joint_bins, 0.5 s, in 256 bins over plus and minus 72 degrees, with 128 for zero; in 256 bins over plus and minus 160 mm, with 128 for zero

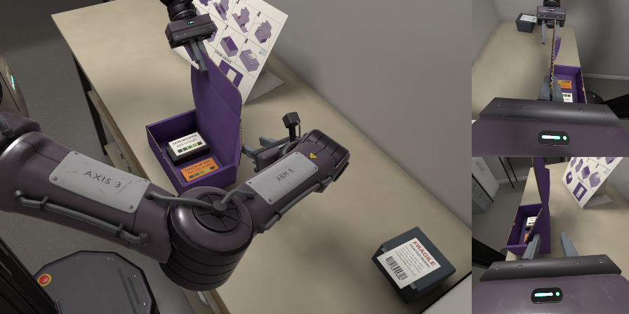R joints 71 46 -90 68 -50 50 28, 554 -139 1019, -7 86 -50, 100 6 -3, 41. L joints 89 53 -104 94 -32 36 57, 536 84 1094, 3 -82 -58, -100 -4 1, 2. Torso joints 852. Base. Camera 198 -618 1665, 35 55 -76, 87 -48 6

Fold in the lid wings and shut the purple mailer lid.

121 130 136 144 133 115 137 104 128 128 128 128 128 128 128 0 128 128 128 128
